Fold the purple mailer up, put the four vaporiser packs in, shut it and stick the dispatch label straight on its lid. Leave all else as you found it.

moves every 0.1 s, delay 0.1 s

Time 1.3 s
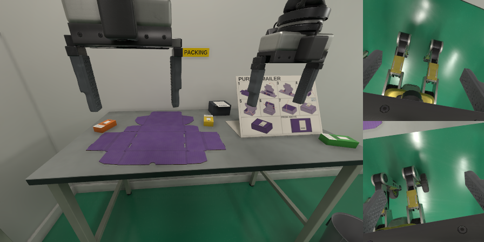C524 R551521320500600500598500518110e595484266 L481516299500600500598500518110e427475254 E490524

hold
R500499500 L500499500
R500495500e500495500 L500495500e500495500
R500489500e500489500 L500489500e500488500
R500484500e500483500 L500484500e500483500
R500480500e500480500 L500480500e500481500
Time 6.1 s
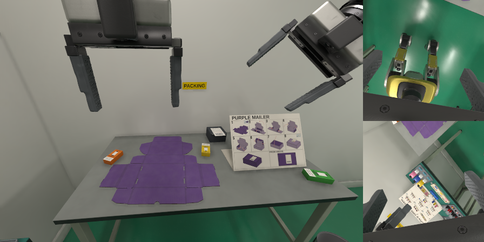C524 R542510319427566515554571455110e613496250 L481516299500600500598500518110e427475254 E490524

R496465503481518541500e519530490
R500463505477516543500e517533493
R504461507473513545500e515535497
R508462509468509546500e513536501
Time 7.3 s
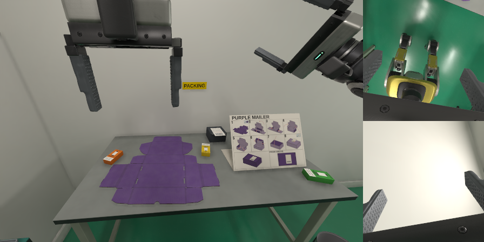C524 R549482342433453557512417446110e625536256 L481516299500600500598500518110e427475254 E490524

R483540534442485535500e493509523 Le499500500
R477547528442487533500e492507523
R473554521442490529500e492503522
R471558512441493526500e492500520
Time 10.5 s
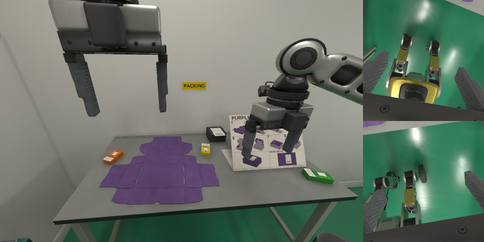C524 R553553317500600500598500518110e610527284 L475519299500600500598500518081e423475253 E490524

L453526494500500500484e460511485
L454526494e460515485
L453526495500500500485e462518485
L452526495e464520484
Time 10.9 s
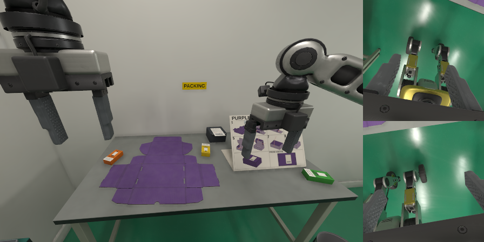C524 R553553317500600500598500518110e610527284 L455531296500600500598500518049e405481247 E490524

L453526495500500500484e464525485
L454526494
L454526494500500501484
L455525495e470534486
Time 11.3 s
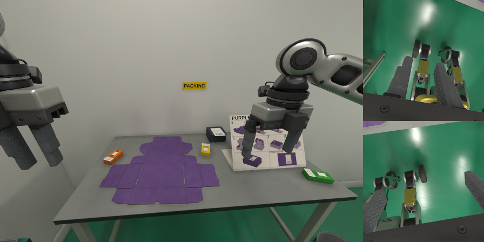C524 R553553317500600500598500518110e610527284 L435542294501600500598499518018e389492240 E490524

L457523495499500500485
L464520496
L473515497500499501500
L485508498
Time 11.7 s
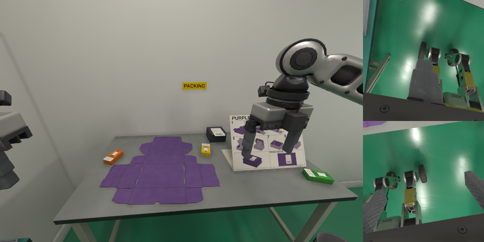C524 R553553317500600500598500518110e611527284 L418552292501600500598499518000e378506233 E490524

hold
hold
hold
hold
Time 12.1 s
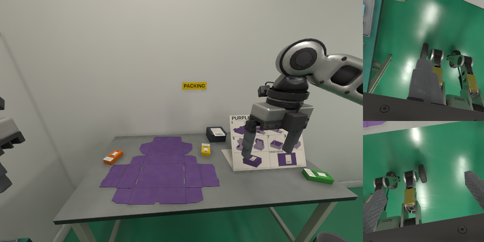C524 R553553317500600500598500518110e610527284 L415553291500600500598500519000e376508231 E490524

B501500501
B506500507
B516500520
B528501535
R498501503 B538502547
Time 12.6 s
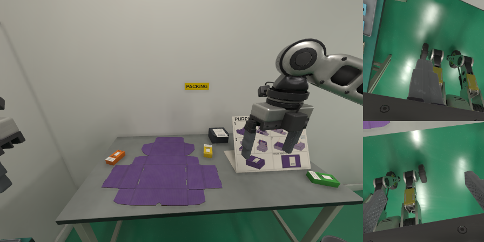C524 R553553318500600500598500518110e610527285 L415553292500600500598500519000e376508232 E490524

L498501501 B547502558
R499500501500499500500 B553503566
R499500501 B557504571
B559504573
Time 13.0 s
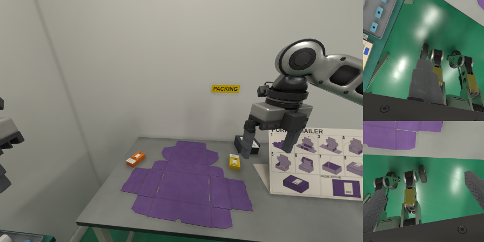C524 R553553318500600500598500519110e610527285 L415553291500600500598500519000e376508231 E490524

B558504572
B554503568
L500500499 B548503560
B541502551
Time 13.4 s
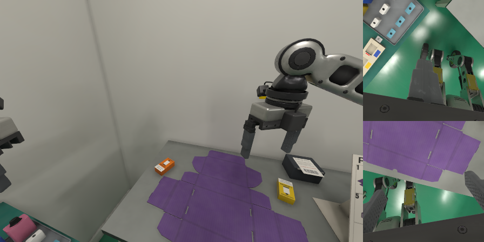C524 R552553318500600500598500519110e610526284 L415553291500600500598500519000e376508231 E490524

B532502540
R501500498 B521501527
L501499499 B509500512
R502499498500501500500 L502499499 B501500497
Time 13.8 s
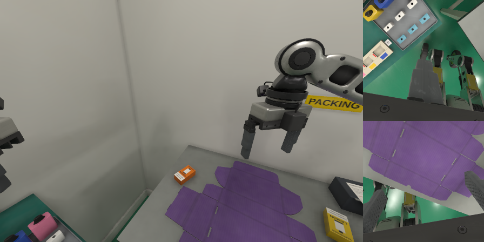C524 R553554317500600500598500519110e610526284 L415554291500600500598500519000e377508231 E490524

B499500484
R500500500500500500500 B500500473
R500501500 L500501502 B500500462
L501500501500501500500 B500500451
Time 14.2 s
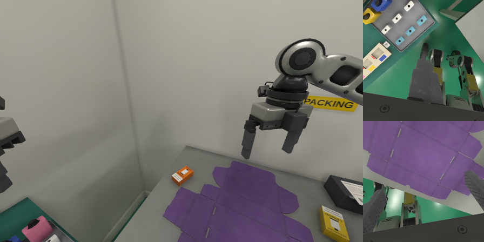C524 R553553318500600500598500518110e610527285 L415553292500600500598500519000e377508232 E490524

R502500499 L501499500 B501500442
B501500434
B500500429
B500500425
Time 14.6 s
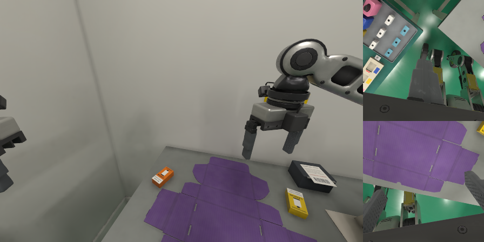C524 R553554317500600500598500518110e611527284 L415553292500600500598500518000e377508232 E490524

B500500424
B500500424
B500500427
B500500431
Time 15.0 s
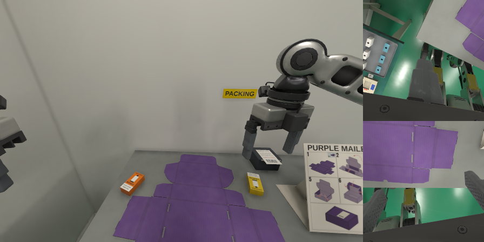C524 R553554317500600500598500518110e611527284 L415553292500600500598500518000e377508232 E490524

B500500437
B500500445
B500500455
B500500466
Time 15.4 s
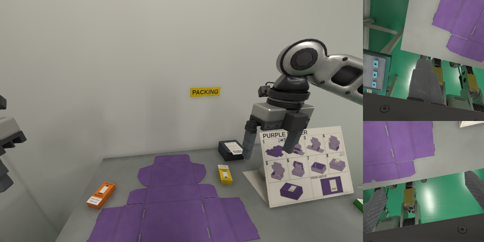C524 R553554317500600500598500518110e611527284 L415553292500600500598500518000e377508232 E490524

R499500500 B500500478
B500500490
R498500501 L499500499
hold
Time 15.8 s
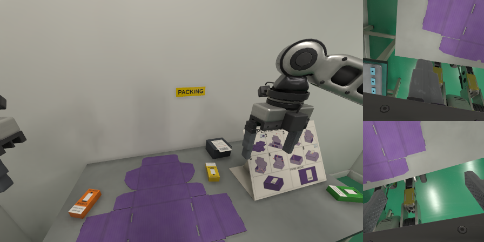C524 R553554317500600500598500518110e610527284 L415553292500600500598500518000e377508232 E490524

R500500500
hold
hold
hold
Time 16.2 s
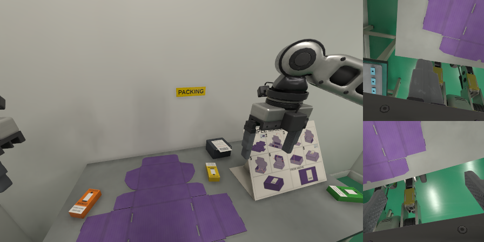C524 R553554318500600500598500518110e610527284 L415553292500600500598500518000e376508231 E490524

E500501
E507514
E520540
E533567
E539578
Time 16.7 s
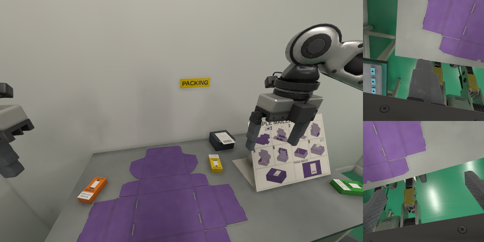C529 R557551315500600500599500514110e613524280 L418551296500600500599500513000e377506238 E492529

E533566
hold
hold
hold
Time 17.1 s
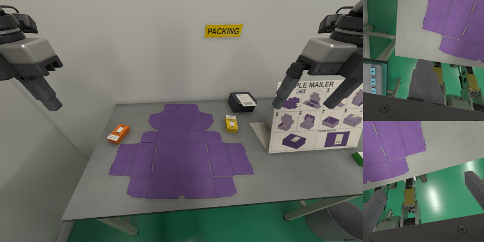C544 R568545309500600500600500501110e619519266 L428545308500600500600500500000e379500256 E500544

hold
hold
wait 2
R495516512500500500478 L505516512
R490533524500500500460 L510533524
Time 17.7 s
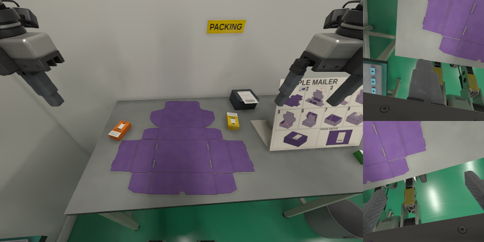C545 R568546310500600500600500500110e619518266 L429546309500600500600500500000e379500257 E500545

R488543531500500500460 L513543531
R488543532500500500465 L513543532
R487543531 L514543532
R487544531501500500478 L514544533
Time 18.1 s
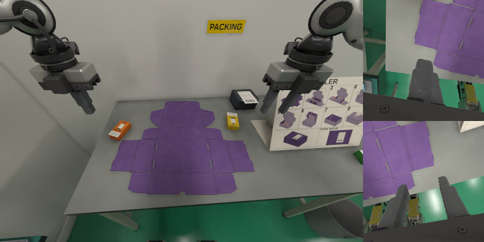C545 R563564322500600499600500500043e615523273 L434564322500600499600500500000e385501268 E500545

R487544532e484513521 L514544533
R487543532501500500480e482512521 L514544532
R487544532e480514521 L513544532e514510517
R487544532 L513544533e526521529
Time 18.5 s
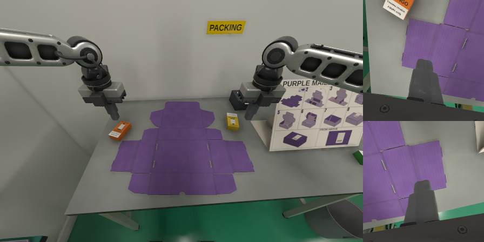C545 R558583336501600500600499500000e608529283 L441583336500600499600500499000e394506283 E500545

R488541531 L514541533
R489539529 L513540530
R490534524 L510533525
R492525519 L508525520
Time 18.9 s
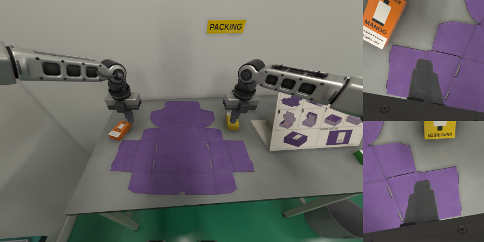C545 R553601349501600499600499500000e597537292 L446601349500600499600500499000e405517295 E500545

R496513511 L505514511
R498504503
hold
R500500500
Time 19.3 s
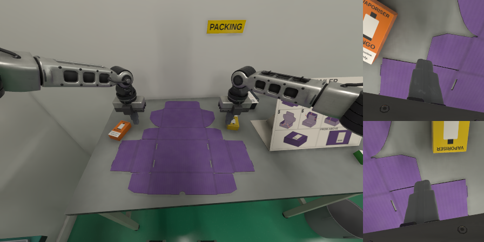C545 R551606353500600500600500500000e592540295 L448606353500600500600500499000e411522298 E500545

R500503500 L500502500
R501516498 L500516499
R502529497 L499530497
R502532497 L499533497
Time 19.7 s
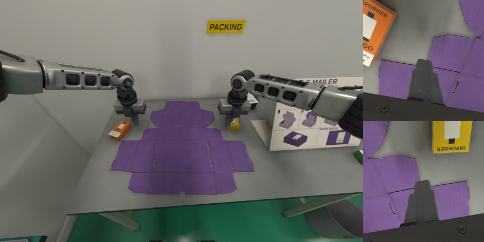C545 R551611352500600500600500500000e592542295 L448611353500600500600500499000e411523299 E500545

R501528498 L500528498
R501523498e498506499 L500522499e502517501
R501519499e497506500 L500518499e501515500
R500513500e497506500 L499514500
